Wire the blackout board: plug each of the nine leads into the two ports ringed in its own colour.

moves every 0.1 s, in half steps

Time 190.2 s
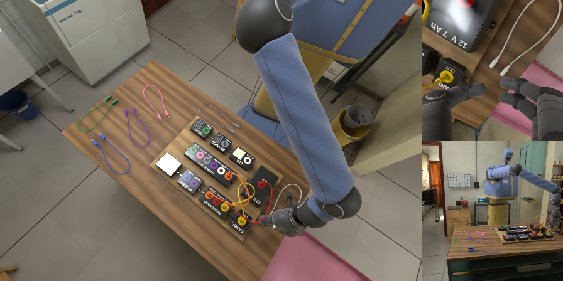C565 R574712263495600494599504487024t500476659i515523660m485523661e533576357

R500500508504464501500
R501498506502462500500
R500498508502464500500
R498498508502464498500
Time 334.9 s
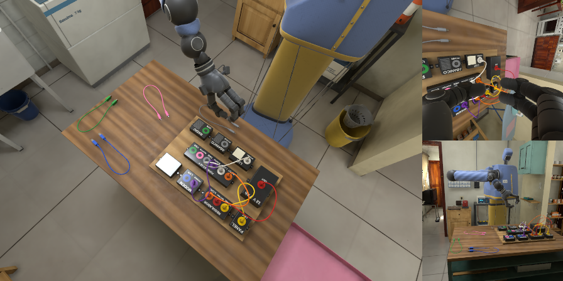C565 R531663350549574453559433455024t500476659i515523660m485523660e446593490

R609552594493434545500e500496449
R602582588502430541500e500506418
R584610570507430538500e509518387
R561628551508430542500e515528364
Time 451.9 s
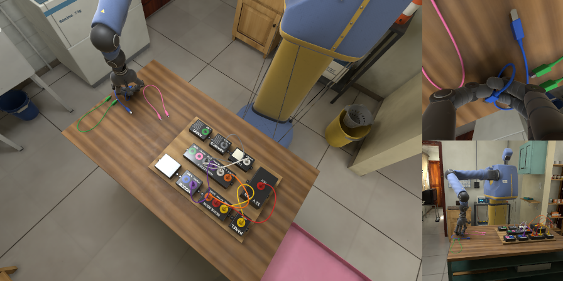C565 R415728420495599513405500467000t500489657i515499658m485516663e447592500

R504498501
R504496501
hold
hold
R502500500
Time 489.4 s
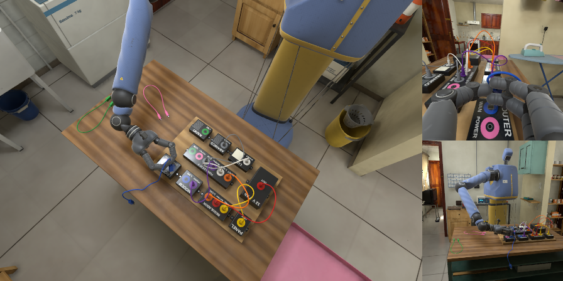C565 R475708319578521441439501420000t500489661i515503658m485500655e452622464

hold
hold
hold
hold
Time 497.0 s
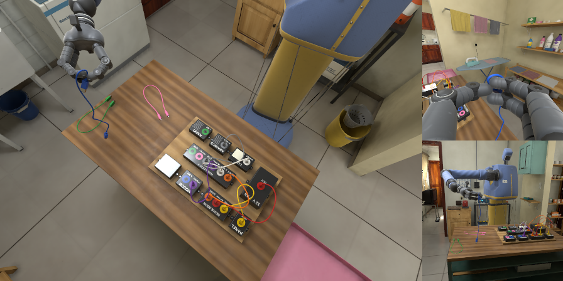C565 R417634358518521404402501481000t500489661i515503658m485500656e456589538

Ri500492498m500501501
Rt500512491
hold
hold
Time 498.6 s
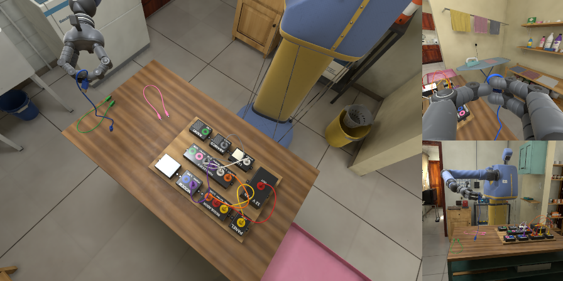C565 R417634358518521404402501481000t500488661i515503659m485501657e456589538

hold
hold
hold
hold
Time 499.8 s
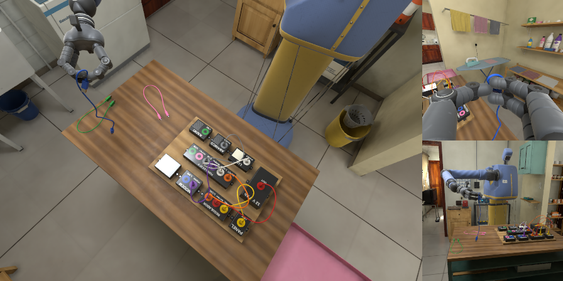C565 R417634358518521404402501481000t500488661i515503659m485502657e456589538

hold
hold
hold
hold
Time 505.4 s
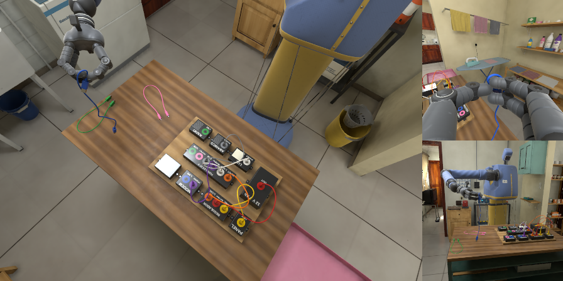C565 R417634358518521404402501481000t500488661i515503659m485502657e456589538

hold
hold
hold
hold
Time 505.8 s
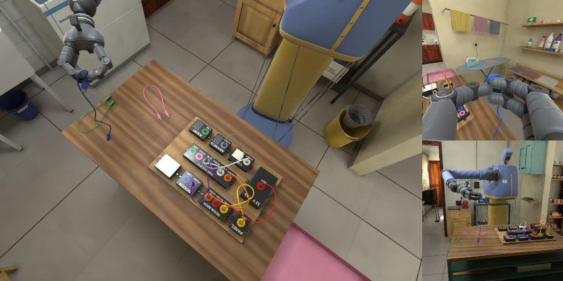C565 R417634358518521404402501481000t500488661i515503659m485502657e456589538

hold
hold
hold
R500500500
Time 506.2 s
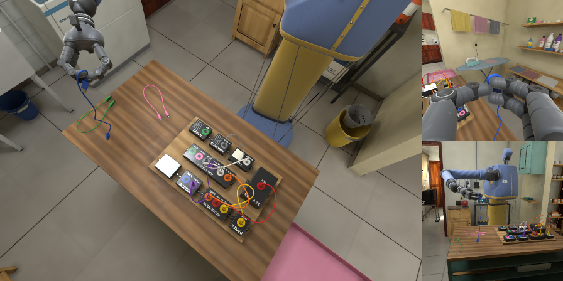C565 R417634358518521404402501481000t500488661i515503659m485502657e456589538

R496506499
R488516498
R482526498
R478538498
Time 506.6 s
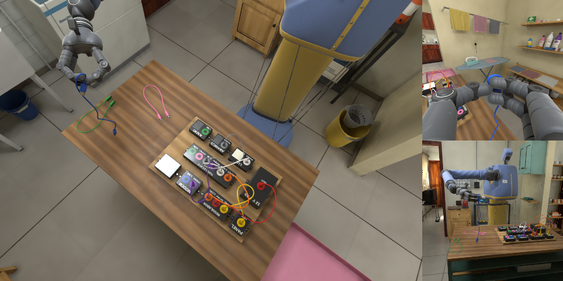C565 R415638357519521404402501481000t500488661i515503659m485502657e455590536

R480546498
R486550497500496500500
R494552499500494500500
R502552500500490500500
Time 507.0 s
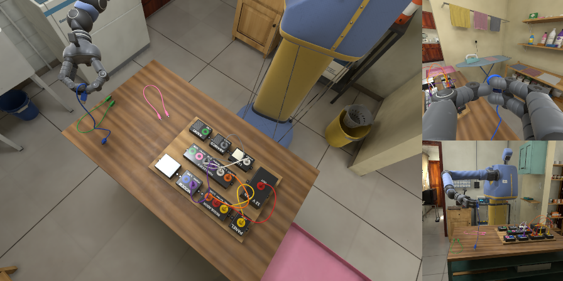C565 R411649357521521405402501479000t500488661i515503659m485502657e453593531

R510552500500486500500
R518550502500482502500
R530552504500480502500e488516459
R545552507500478500500e491516463
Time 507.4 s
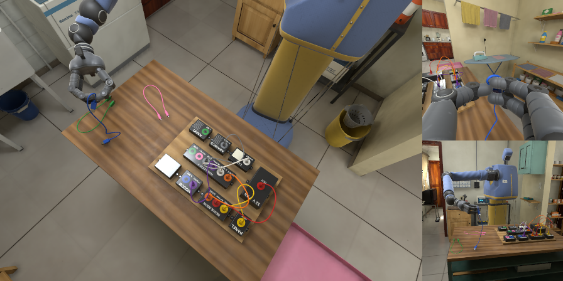C565 R414661357533521408406501467000t500488661i515503659m485502657e452597524

R558550508500478500500
R568554508502480500500
R569552510504480501500
R571550510509480504500t500513490i500491496m500499499
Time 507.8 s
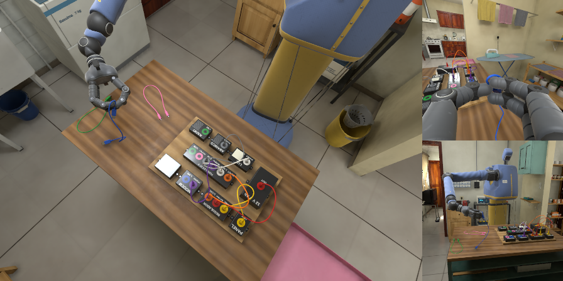C565 R427673359546522414412501453000t500488661i515503659m485502657e451600520

R574552509516480509500
R574550507525480515500t500514490m500498499
R574550507532480521500t500516488i500489495m500496498
R574550509540482526500t500518487i500487494m500495498
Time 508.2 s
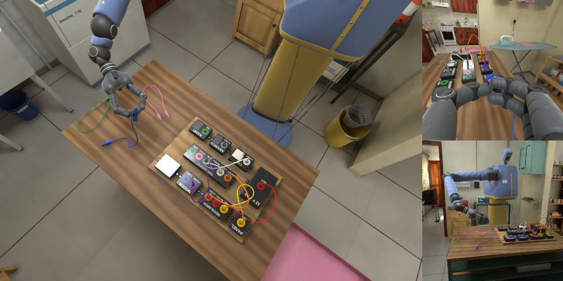C565 R443685361554540426419501441000t500489661i515503659m485501656e450598517

R571550510543486531500t500519485i500486493m500494497
R567550510544490534500t500521483i500484491m500493495e489480453
R562552508544492535500t500522483m500492495
R550550506544496535500
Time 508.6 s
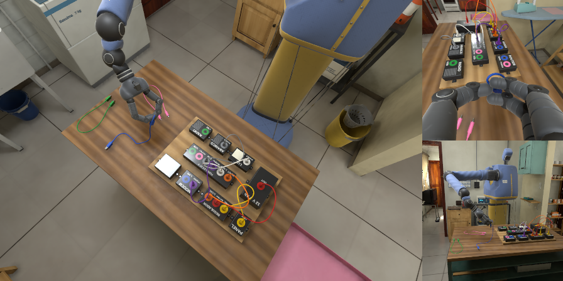C565 R456698363547570446423502436000t500489661i515504659m485500656e448595510

R540552506544500535500
R526550503544502535500
R514550501544504535500
R507550497541504537500
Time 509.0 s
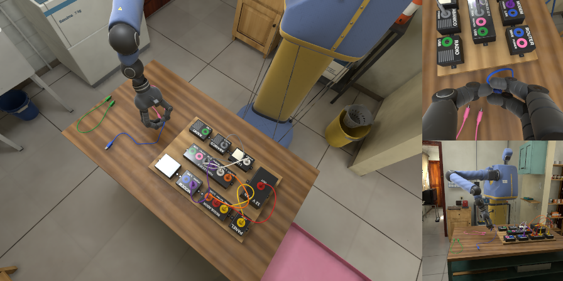C565 R461710365526592471422502437000t500489661i515504659m485500656e446594493

R504548499540504535500e501496376
R504540499534502532500e505496376
R503530496529502526500
R502520498521502519500
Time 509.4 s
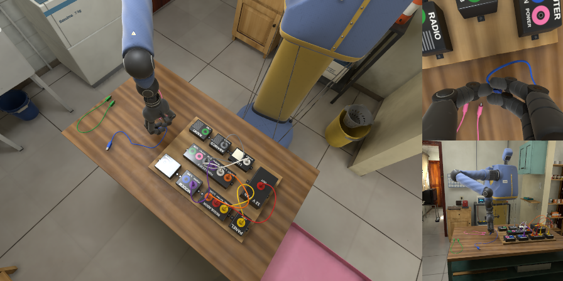C565 R461719365507599492421501438000t500489661i515504659m485500656e447593471

R502512500512502511500
R502504502505502505500
hold
hold
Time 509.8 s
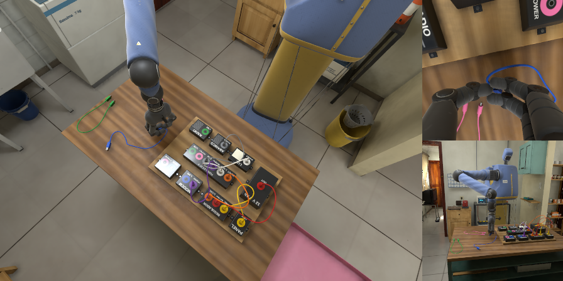C565 R461722365501600500420500439000t500489661i515504659m485500656e448594465

hold
hold
hold
R502502500
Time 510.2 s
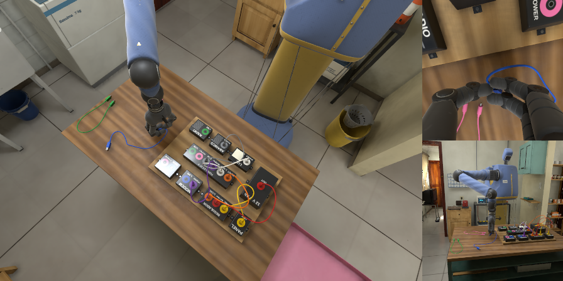C565 R461722365501600500420500439000t500489661i515504659m485500656e448594465

R502506500
R502508502
R502508502
R504508501
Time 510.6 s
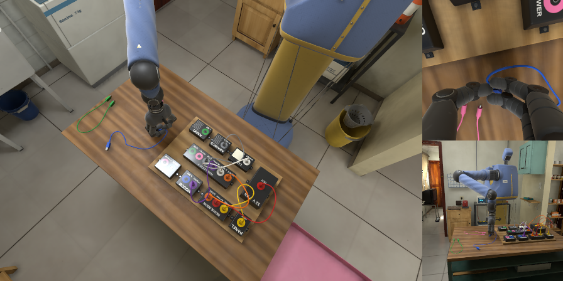C565 R461724365501600500420500440000t500489661i515504659m485500656e448595464

R504508501
R502508500
R502508500
R504510501
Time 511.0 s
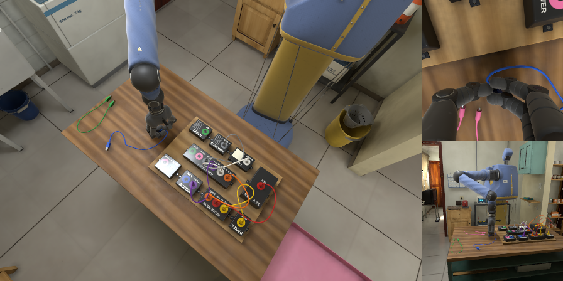C565 R461726365500600500420500440000t500489661i515504659m485500656e448596464

R504510501
R502496500
R502492502
Rt500520484i500485492m500494496
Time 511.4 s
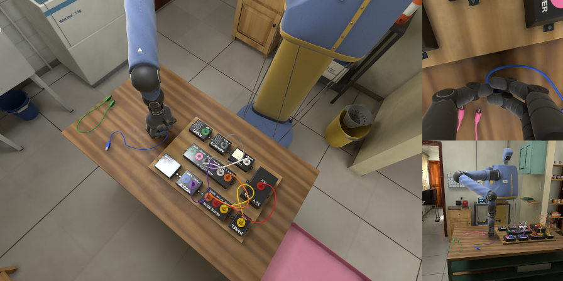C565 R461727365500600500420500440000t500489661i515504659m485500656e448596464

Rt500517486i500487493m500496497
Rt500515489i500489495m500497499
Rt500513490i500490496m500499499
Rt500511492i500492497m500501500
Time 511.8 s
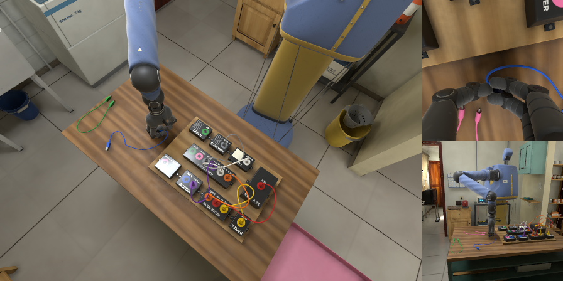C565 R461727365500600500420500440000t500489661i515504659m485500656e448596464

Rt500509493i500494498m500502501
Rt500507494i500496499m500503502
Rt500499496i500505500m500510503
Rt500490498i500516501m500519503
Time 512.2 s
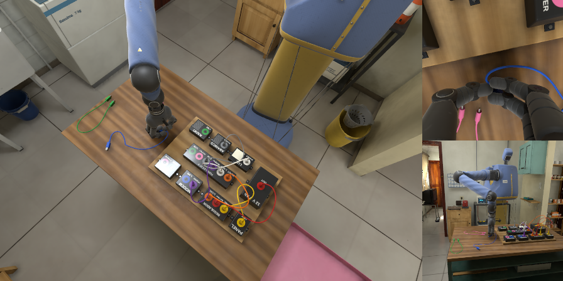C565 R461727365500600500420500440000t500489661i515504659m485502657e448596464

Rt500486498i500520502m500521504
Rt500487500i500519502m500518503
Rt500493499m500512501
Rm500506500
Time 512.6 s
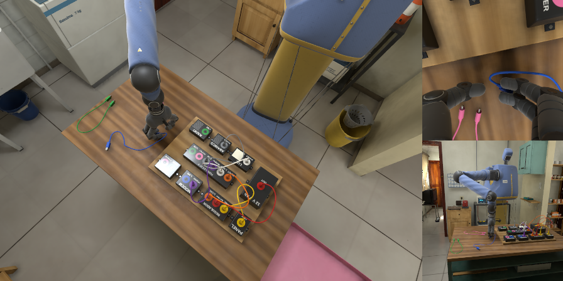C565 R461727365501600500420500440027t500475659i515525660m485524660e448596464

Ri500501500m500501500
Ri500498500m500498500
hold
hold
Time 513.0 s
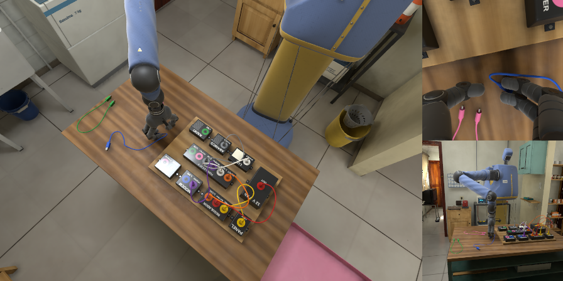C565 R461727365501600500420500440029t500474658i515525660m485525660e448596464

R504494501
hold
R502492500
R502492500
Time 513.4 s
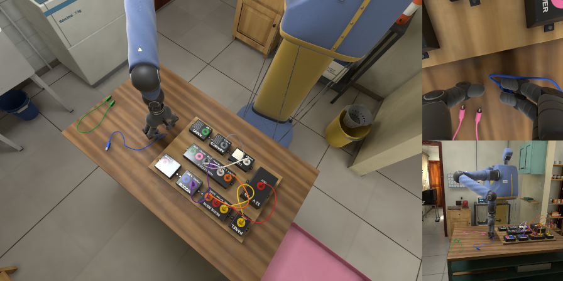C565 R461727365501600500420500440028t500474658i515524660m485524660e448596464

R502488500
R502482502
R499474504
R493468507
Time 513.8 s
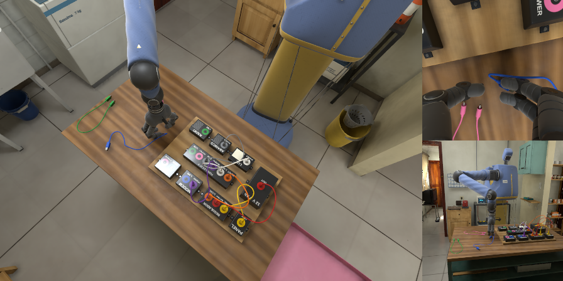C565 R460723365501600499420500440028t500474658i515524660m485524660e448595465

R482460511
R474458515
R468460518
R470466518
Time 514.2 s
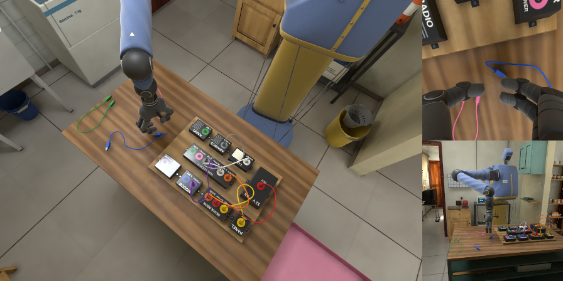C565 R456717368501600499420500439028t500474658i515524660m485524660e447592470

R477474514
R486482509
R495492505e499494496
hold
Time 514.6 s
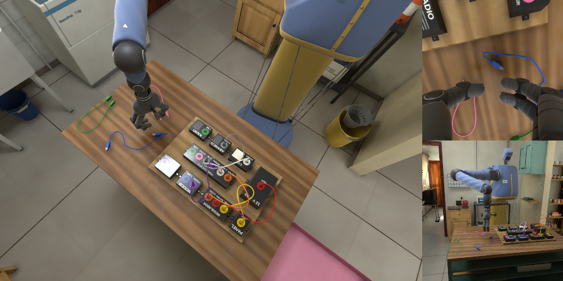C565 R451712370501600499420500440028t500474658i515524660m485524660e447590473

hold
hold
R504496501501490504500
R504498499503476507500
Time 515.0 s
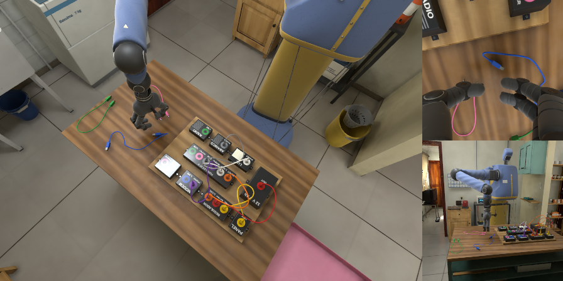C565 R451713370500600500422500438028t500474658i515524660m485524660e447590472

R509500496504454509500
R511502494505436513500
R512502490507422516500e502490470
R514502491507416518500e503488474
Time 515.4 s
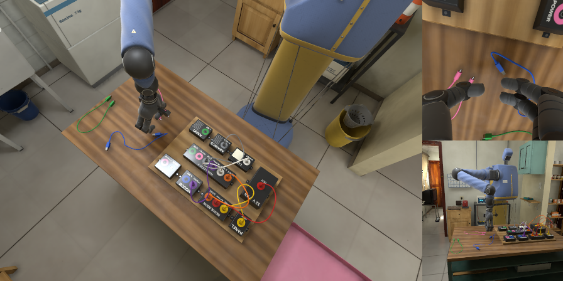C565 R452714369491600501456497410028t500474658i515524660m485524660e447589467

R512502492507418518500e502494482
R511502494507426516500e502498490
R509500496504446511500e500498492
R509502498503466507500
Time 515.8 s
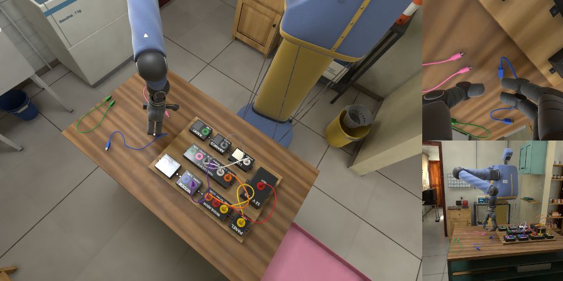C565 R453714367481598498504499400028t500474658i515524660m485524660e448587465

R507512497501484504500
R507526493
R510532490
R511530488
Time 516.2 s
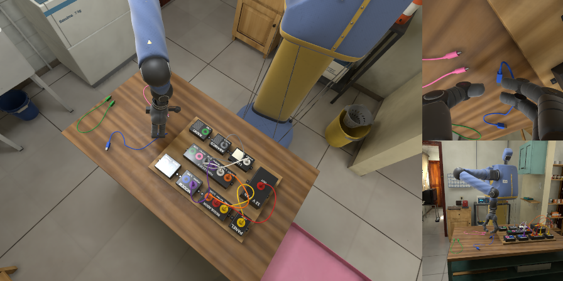C565 R455720365479598497515501401028t500474658i515524660m485524660e448589462

R511526486
R513522484
R513520484
R511518484
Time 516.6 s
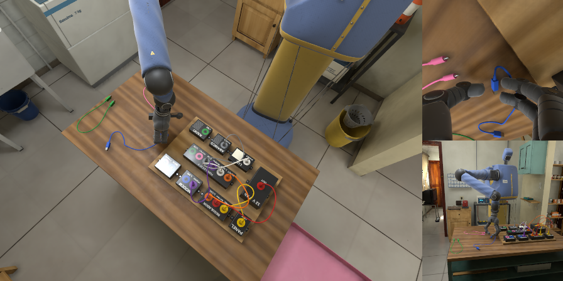C565 R456725362479598497515500401028t500474658i515524660m485524660e449592457

R511514486
R510508490
R507502493
R505500497
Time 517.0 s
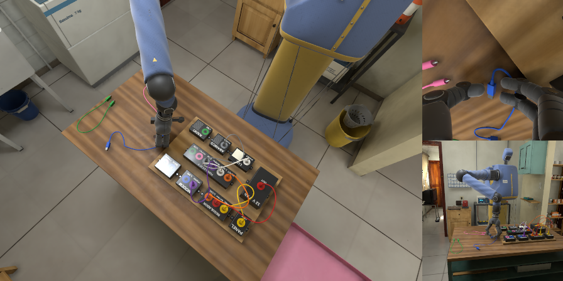C565 R458728360479598497515500401028t500474658i515524660m485524660e450593454

R504498499
hold
hold
hold
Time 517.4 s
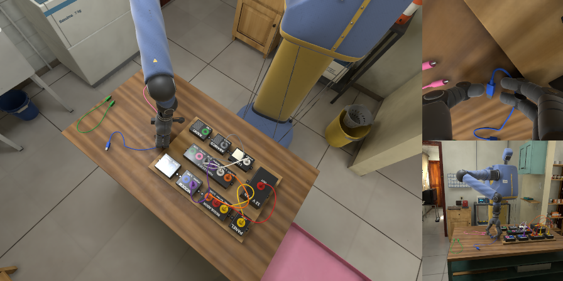C565 R458729359479598497515500401028t500474658i515524660m485524660e450594454

R508500500500504500500
R514502501500508500500e502500488
R514504501
R510504500
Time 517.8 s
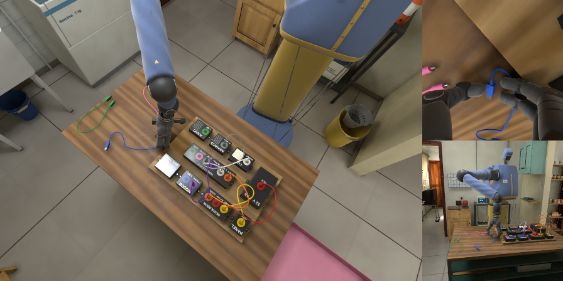C565 R459729359479598498511500401027t500474658i515523660m485524660e450593452

R508506502
hold
Ri500502501
hold
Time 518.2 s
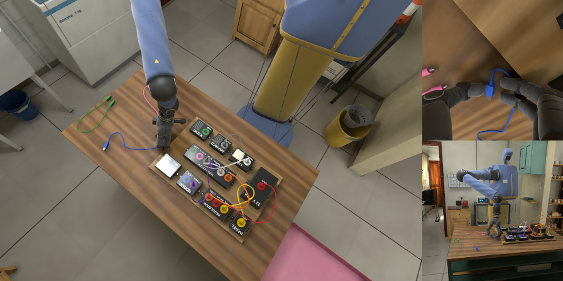C565 R460729359479598497510499401027t500474658i515523660m485524660e450593453

Ri500503501
hold
hold
hold
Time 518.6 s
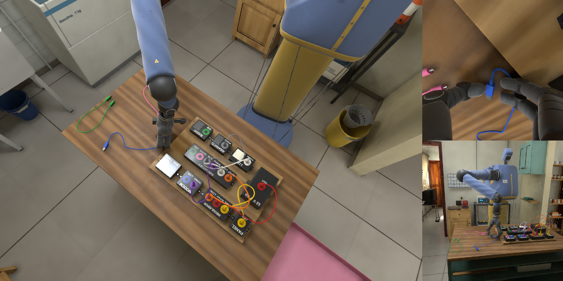C565 R460729359479598496511499401027t500474658i515523659m485524660e450594453

R504504501i500503502
hold
hold
hold
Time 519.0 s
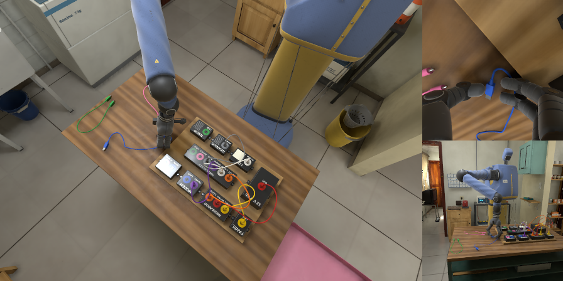C565 R460729359480598496511499401027t500474658i515524660m485524660e450594453

hold
hold
hold
R504500503504500499500
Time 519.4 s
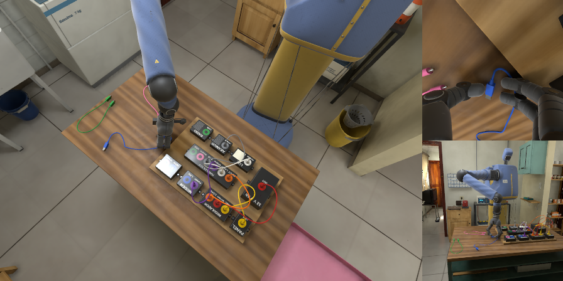C565 R460730359479598496511499401028t500474658i515524660m485524660e450594453

R504494503505500495500
R504488503504500491500
R504480503504500491500
R503480507504500489500i500499499
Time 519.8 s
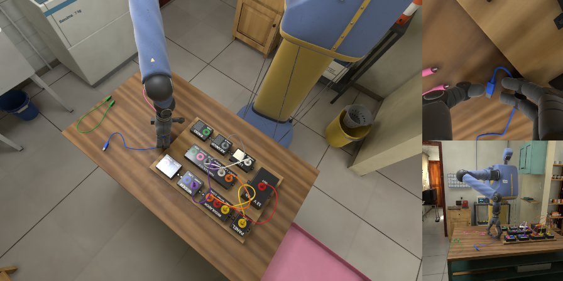C565 R460728359485599499511500401028t500474658i515526661m485524660e450593454

R503482513502500488500i500498499
R503490517502500490500
R502494519502500492500
R503496513501500494500
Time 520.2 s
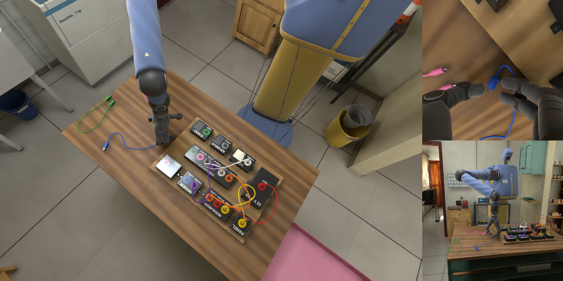C565 R461726362492600500511501401028t500474658i515524660m485524660e449592458

R505496507
R505496503
hold
hold
